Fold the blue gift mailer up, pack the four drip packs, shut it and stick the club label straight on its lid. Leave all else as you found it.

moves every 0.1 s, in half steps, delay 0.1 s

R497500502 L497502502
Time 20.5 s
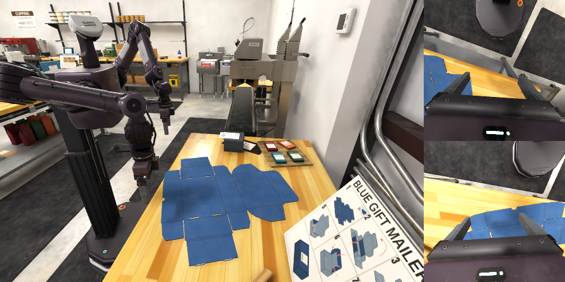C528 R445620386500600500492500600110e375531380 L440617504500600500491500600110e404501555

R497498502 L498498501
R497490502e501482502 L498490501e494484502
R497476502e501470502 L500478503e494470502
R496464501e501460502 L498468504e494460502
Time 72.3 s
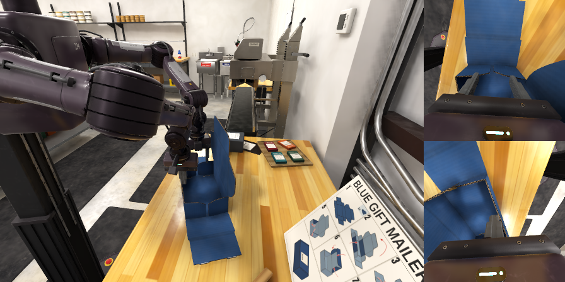C528 R474624397500598520400498507000e468526319 L484631443500600500599500517069e444523490

R531490401493544505500
R533494402493544503500
R537498402493544503500
R540500405493544505500
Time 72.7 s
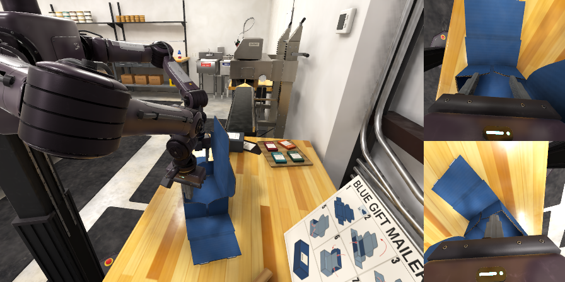C528 R482621375503599515409497541000e461523303 L484631443500600500599500517069e444523490

R544502407493544505500e473484462
R550506408492544503500e480484473
R552510411492544503500e483492479
R549516412493546503500e488496486
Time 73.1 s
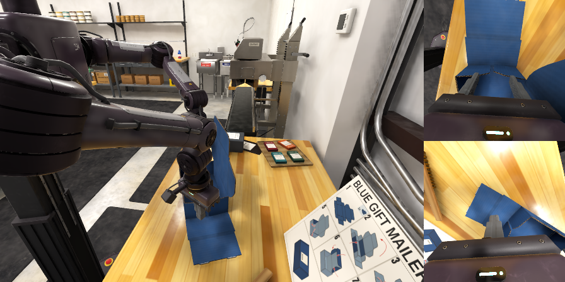C528 R492622354504600508428497569000e454521293 L484631443500600500599500517069e444523490

R546530420492550503500
R542552433491554505500
R530576460491554505500
R516594488492548503500
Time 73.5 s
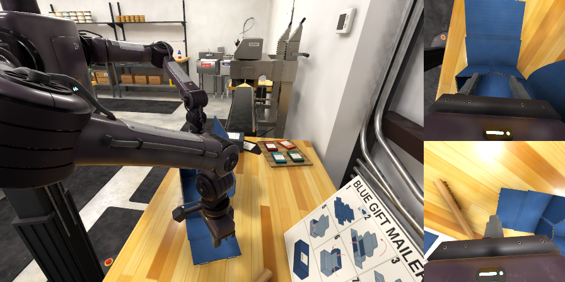C528 R502631337502600501460500592000e454524293 L484631443500600500599500517069e444523490

R503578507494534501500
R499536508498516500500
hold
hold
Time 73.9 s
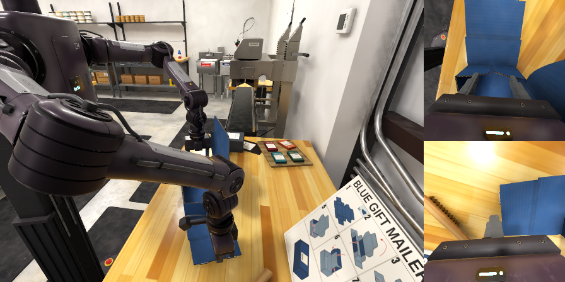C528 R504643337500600498480502598000e457532300 L484631443500600500599500517069e444523490

R498502502
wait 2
R499500504
hold
R499500504
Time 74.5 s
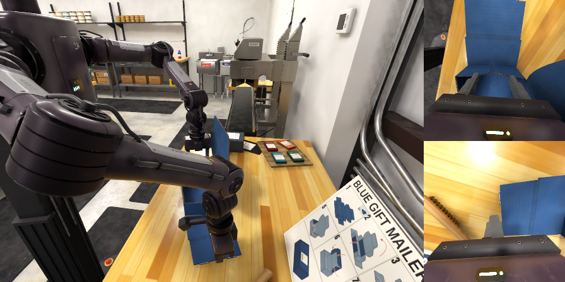C528 R504643337500600498480502598000e457532300 L484631443500600500599500517069e444523490

hold
hold
R501530504
R503554507e514518528
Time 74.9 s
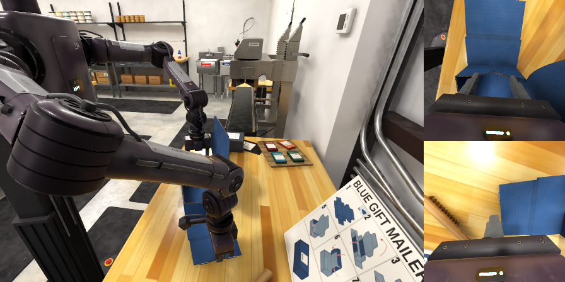C528 R504644338501600498480502598000e457532300 L484631443500600500599500517069e444523490

R498542514498498500500
R497512520
R496500514
R497496508502500500500
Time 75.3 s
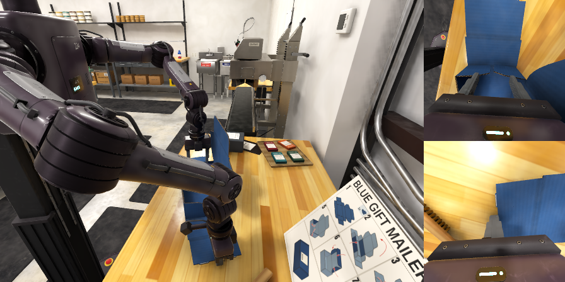C528 R504650340501600497480503598000e459536305 L484631443500600500599500517069e444523490

R499490508506500501500
R499484510508500501500
R499474510518500503500
R498466514528500504500
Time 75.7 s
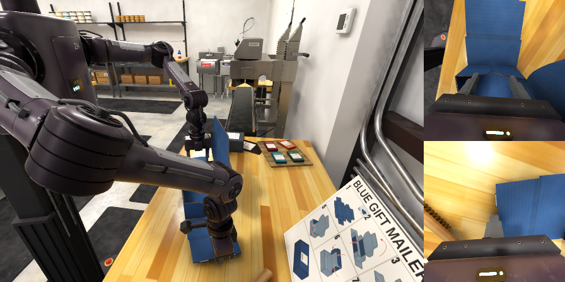C528 R504648340500600501480499598000e458535303 L484631442500600500599500517069e444523490

R498468514532500505500
R498474514529498506500
R498478514527498506500
R498478514528500504510
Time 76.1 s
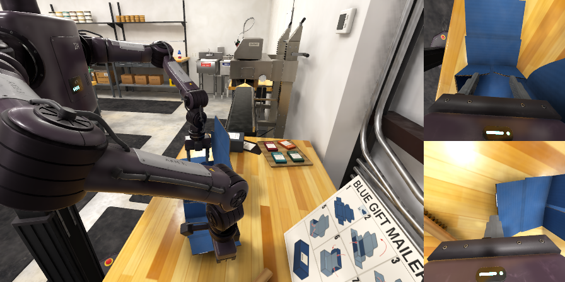C528 R503641342495597522480477595000e454533296 L484631442500600500599500517069e444523490

R496480514528500504500
R496484512527500506520
R497486510527500506500
R496484512528500504536
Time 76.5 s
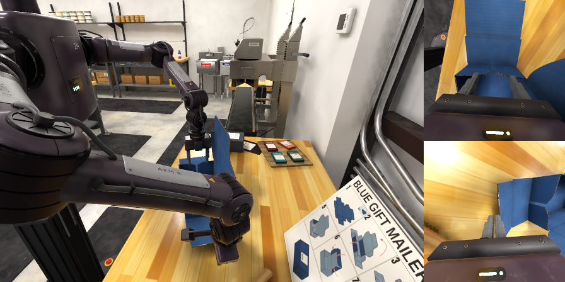C528 R503637343491590542481457588011e451533292 L484631442500600500599500517069e444523490

R495484518528500504500
R495486521525500506525
R495488523523500505500
R494490525521500505520
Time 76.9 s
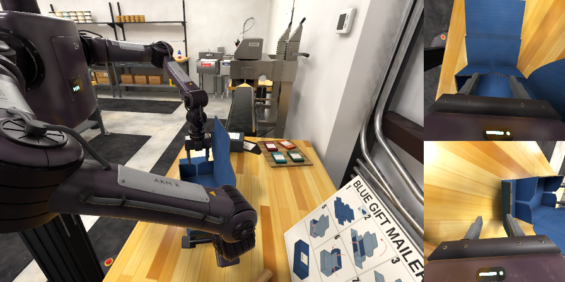C528 R503633346488580559483440578058e449534291 L484631442500600500599500517069e444523490

R494496527522500503500
R491502533524500504516
R490506539527500506500
R490510543529500506504
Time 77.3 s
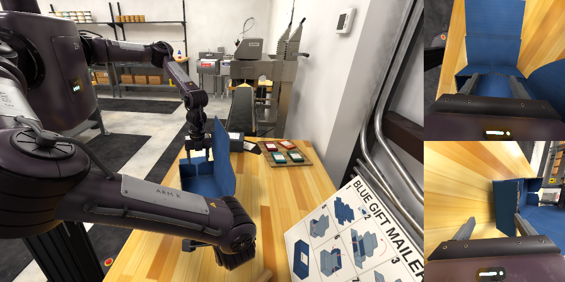C528 R501632353485567573486426566088e449538292 L484631442500600500599500517069e444523490

R489514547529500506500
R489516545527500506500
R494512529518500503500
hold
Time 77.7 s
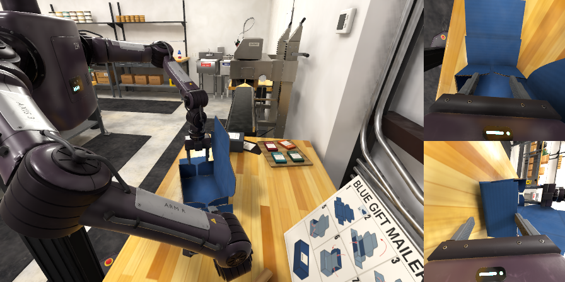C528 R499635362482549585490413548092e450546299 L484631442500600500599500517069e444523490

hold
hold
hold
R495508523512500504497e502506510
R489514545525502506488
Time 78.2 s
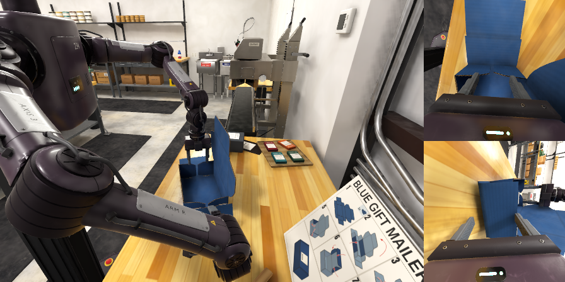C528 R499635362482547586490412546092e450547300 L484631442500600500599500517069e444523490

R487514545525500506500
R491508533518500503474
R494502525
R495496523500500500481
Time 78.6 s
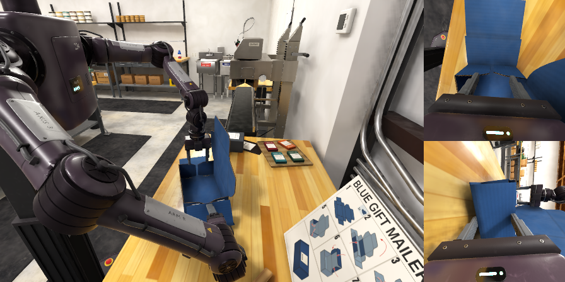C528 R497637370481532593494405531067e451554306 L484631442500600500599500517069e444523490

R496492526494500499500
R496488528490500497495
R494488527488500496500
R494492529486500498500
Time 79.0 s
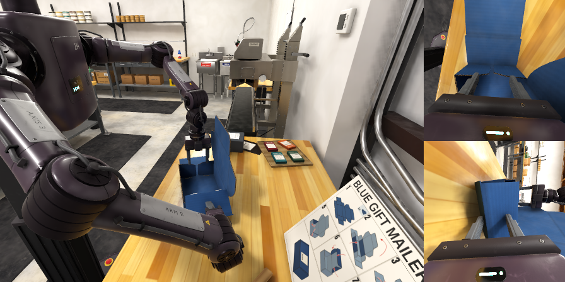C528 R496635375482537591493407536051e450553303 L484631442500600500599500517069e444523490

R493494533482500497500
R493494535477500495500
R493498533469500493500
R494500529465500493500
